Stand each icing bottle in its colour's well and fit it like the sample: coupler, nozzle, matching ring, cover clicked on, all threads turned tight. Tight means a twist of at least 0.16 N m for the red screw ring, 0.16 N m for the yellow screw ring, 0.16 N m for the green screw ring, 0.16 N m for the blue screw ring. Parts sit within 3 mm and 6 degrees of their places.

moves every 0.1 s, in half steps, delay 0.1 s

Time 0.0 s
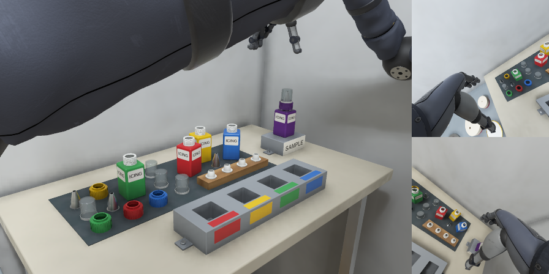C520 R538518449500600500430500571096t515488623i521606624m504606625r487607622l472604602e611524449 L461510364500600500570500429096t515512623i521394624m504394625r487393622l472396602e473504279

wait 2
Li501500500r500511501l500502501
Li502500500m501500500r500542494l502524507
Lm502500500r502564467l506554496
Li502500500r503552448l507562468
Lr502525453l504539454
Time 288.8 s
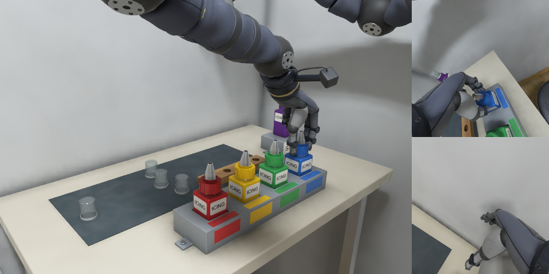C520 R509514489500600500430500571096t515488623i521606624m504606625r487607622l472604602e598501459 L551567426499600500430500429033t515477625i524430626m506429625r490459566l478461560e480488359

L500500500500526500500t501484496
L500500500500534500500t500483496i499510498m500509497r500500497l501500497
L499500499500542500500t499481494i499511497m500510496r500500497l501499497
L500500497500554500500t497479494i499512497m500511496
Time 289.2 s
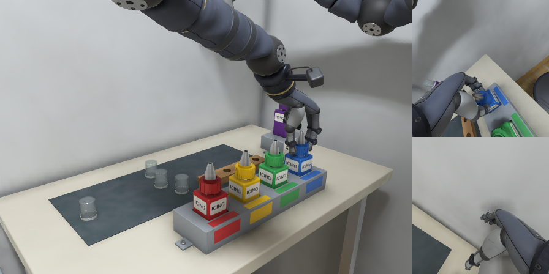C520 R509514489500600500430500571096t515488623i521606624m504606625r487607622l472604602e598501459 L551567426499600500416500445030t519475624i523430626m506431625r490459562l479461556e481487360

L500498497500558500500r500500497l500500498
L502498496500542497500t492480494i499513497l500500498
Lt489480494i500514496m500509497r500499497l500500498
Lt488480494l500499498
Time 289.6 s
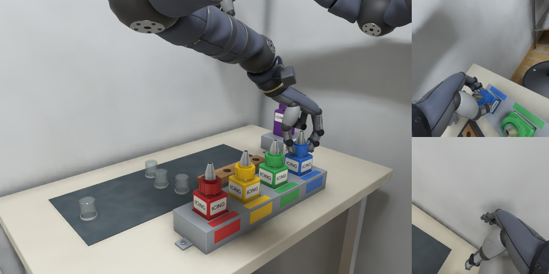C520 R509514489500600500430500571096t515488623i521606624m504606625r487607622l472604602e598501459 L551567426501600500403501474028t524474624i523430626m505432625r490460559l479460553e484494361

Lt487480494i499512497r500499498
Lt493485496i499509498m501507498
Lt496494498i499503499m501503499
Lt500501500i500499500m500499500r500500501l500501501
Lt500502500i500498500m500498500
Lt500503500i500497500m500497500
Lt499504500i500496500m500497500
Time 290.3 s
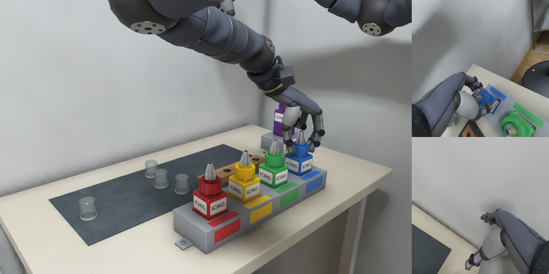C520 R509514489500600500430500571096t515488623i521606624m504606625r487607622l472604602e598501459 L551567426501600500403501475031t524475624i524429625m504430625r490459558l479460552e484494361

Li500497500
Lt500502500
Lt497501500m501499500r500500502l501500502
Lt495501500r500502503l501501502
Lt494501500m501499500r500503504l500500505
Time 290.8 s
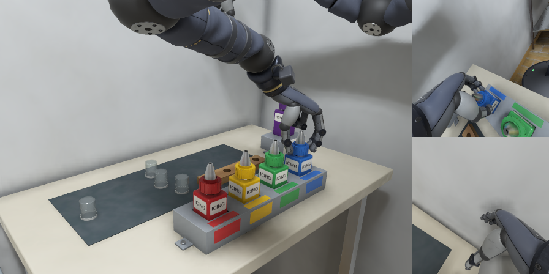C520 R509514489500600500430500571096t515488623i521606624m504606625r487607622l472604602e598501459 L551567426501600500403501475038t523479624i524426625m505427625r490459558l479461553e484494361

Lt495501500m501499500r500502503
Ll500500502
Lt498504500i500497500m501497500r500500502l500500502
L500498500
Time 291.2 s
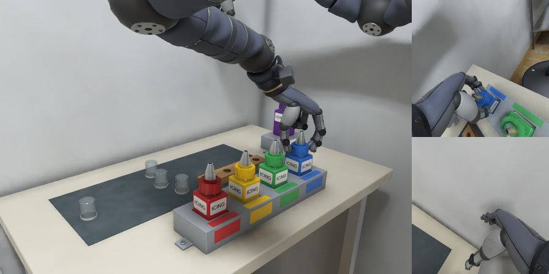C520 R509514489500600500430500571096t515488623i521606624m504606625r487607622l472604602e598501459 L551567426501600500403501475040t516480624i524426625m506426625r491461563l479461557e484494361

L500496500500500503500t499503500
L500480500m500499500r500499501
L499462499500498500500l501500501e490470501
L482434498500486500500e473446489
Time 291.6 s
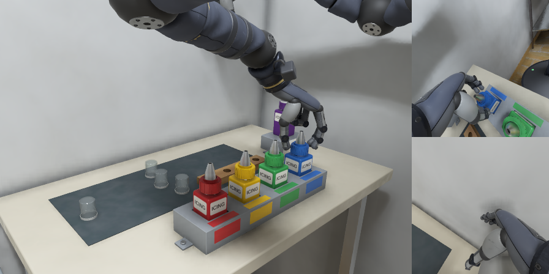C520 R509514489500600500430500571096t515488623i521606624m504606625r487607622l472604602e598501459 L551564426500600500403500475046t516483624i524423625m506423625r491461564l478461559e484492361

L462414497500470500500r499499501e457434469
L429428495500450500500e446430449
L400464490500432500500e443436430
L386500489500424500500r500500501e450450426
